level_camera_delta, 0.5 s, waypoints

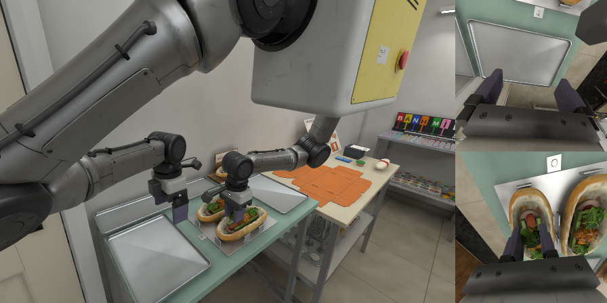R 39 432 570, 0 100 0, -67 0 74, 29. L -140 352 484, 1 100 0, 67 0 -75, 94. Camera 514, 1 35 94, 100 -4 0

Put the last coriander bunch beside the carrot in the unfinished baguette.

R500516500500501500498 L500500500500500500500
